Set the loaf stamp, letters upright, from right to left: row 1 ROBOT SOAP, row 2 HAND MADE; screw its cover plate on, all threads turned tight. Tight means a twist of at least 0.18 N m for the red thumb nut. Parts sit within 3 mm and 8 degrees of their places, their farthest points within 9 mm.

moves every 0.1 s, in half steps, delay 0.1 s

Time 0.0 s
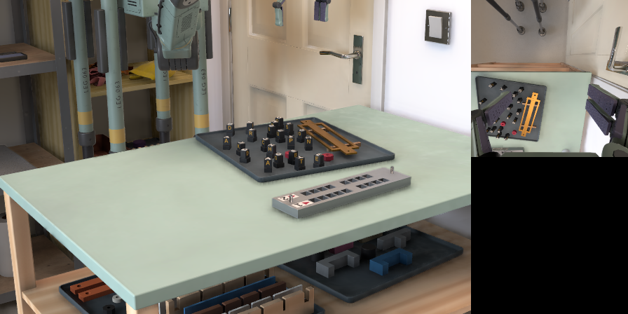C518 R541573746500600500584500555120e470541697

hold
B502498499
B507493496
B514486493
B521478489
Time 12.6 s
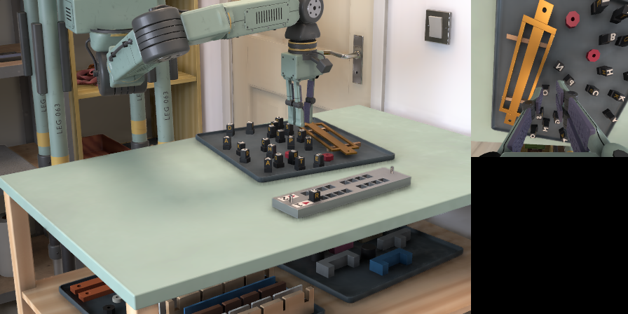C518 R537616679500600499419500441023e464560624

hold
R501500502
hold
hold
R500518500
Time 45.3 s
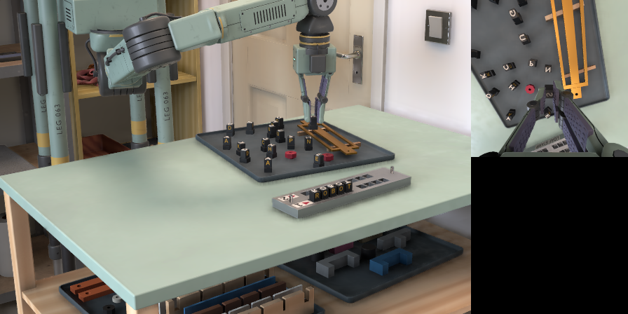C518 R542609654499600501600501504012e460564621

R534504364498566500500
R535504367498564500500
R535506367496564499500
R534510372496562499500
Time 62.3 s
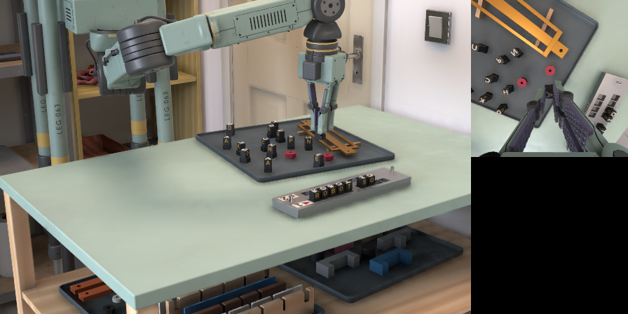C518 R547609634499600501575501434012e461566621

R566510386497522497500
R562510391499522498500
R557508405498520500500
R547508423496516499500
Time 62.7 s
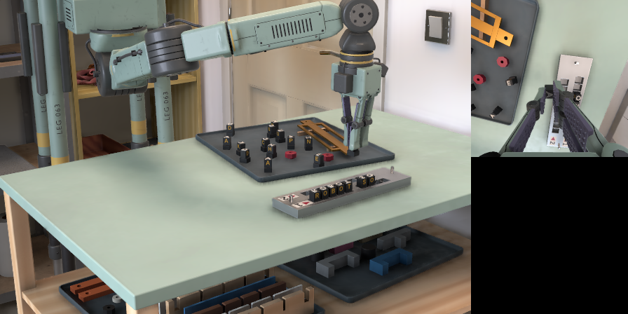C518 R559611614499600502565502424012e472568625

R533504448496510499500
R521502470497506497500
R511500486
R505500495498502500500
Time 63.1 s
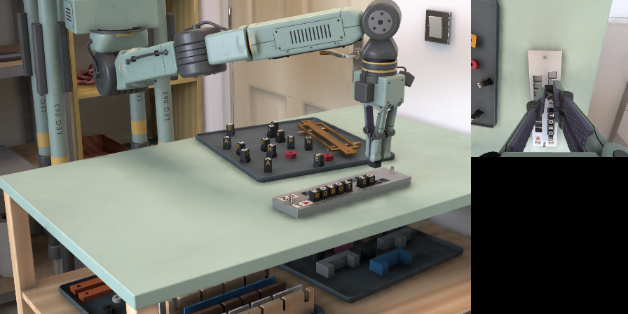C518 R566612602500600501558501419012e483570631

R502500500
hold
R500502500
R500512500
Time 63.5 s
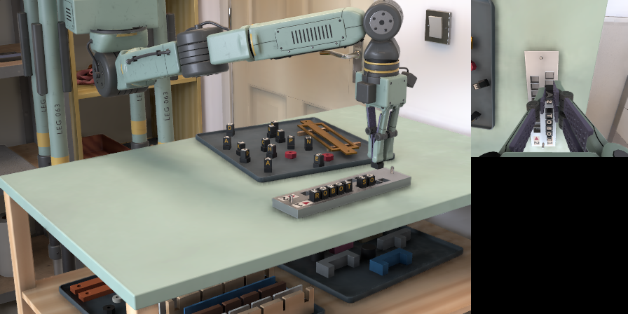C518 R567612601500600500557500418012e484570632

R500524500
R500530500
R500530500
R500524500
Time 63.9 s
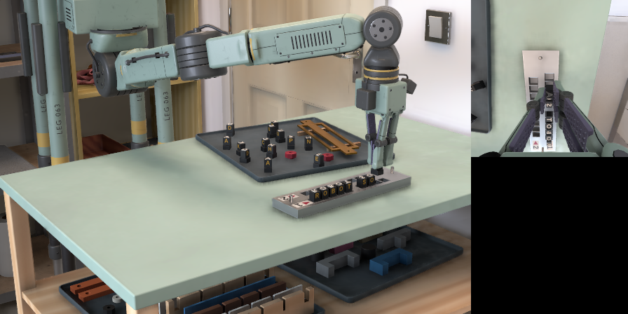C518 R567616601500600500557500418012e483571631

R500518500
R500516500
R500516500
R500512500
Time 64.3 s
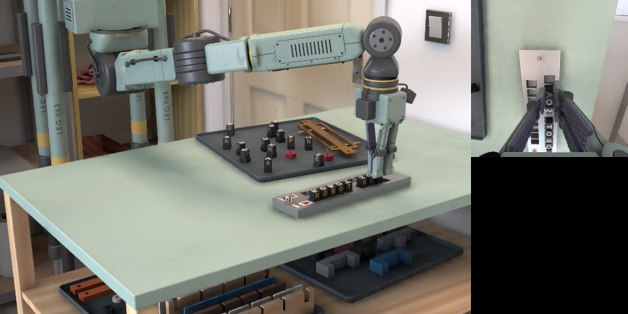C518 R567620601500600500557500418012e482573629

R500506500
hold
hold
R500502500500500500511
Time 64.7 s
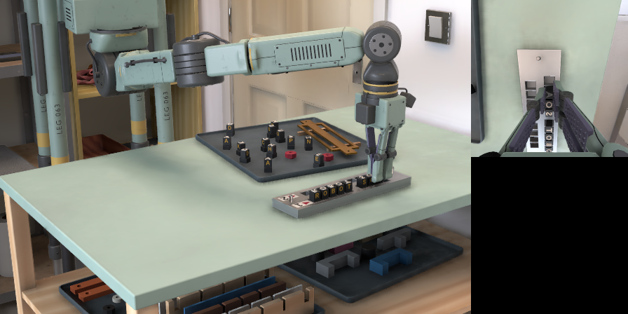C518 R567622601500600500557500418012e482574629

hold
hold
hold
R502492500
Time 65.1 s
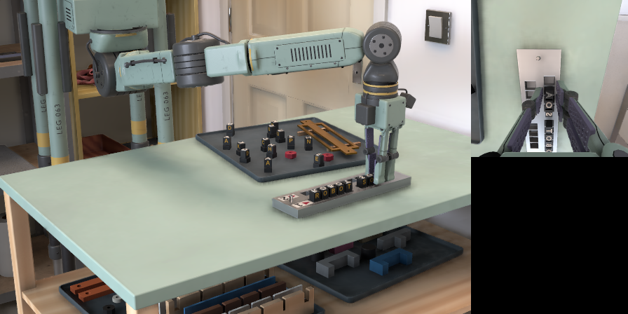C518 R567622601500600500557500418023e482574629

R502480500
R497466505500502500500
R490456514500504500500
R482460533500510500500
